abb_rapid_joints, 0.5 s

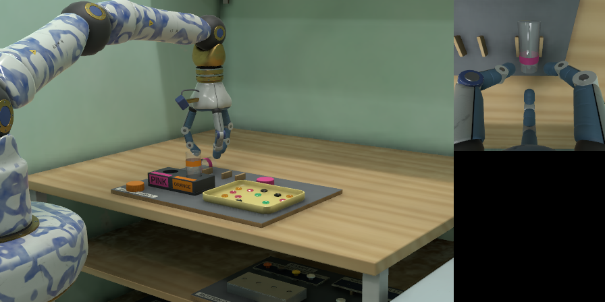R joints -33 68 -47 44 44 81 -66, 667 186 55, 0 0 -100, 37 93 0, 47, tips 0 -31 147, 27 16 147, -27 16 147. Torso joints 453. Base. Camera -382 -1025 406, 65 72 -22, 74 -67 -3
MoveAbsJ [-32.6,68.4,-47.5,43.5,44.0,80.6,-66.5], vmax, fine, tool0;
g_MoveTo 46.7;
Set_thumb [0.0,-31.1,146.6];
Set_index [27.4,16.0,147.2];
Set_middle [-27.0,15.7,146.9];
Set_torso [452.7];
Set_base [0.0,0.0,0.0];

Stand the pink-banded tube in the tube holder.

MoveAbsJ [-32.8,69.9,-46.5,44.8,44.2,77.9,-66.8], vmax, fine, tool0;
Set_thumb [0.0,-31.2,146.6];
Set_index [27.0,16.8,147.1];
Set_middle [-27.5,15.7,146.9];
Set_base [0.0,0.1,0.0];
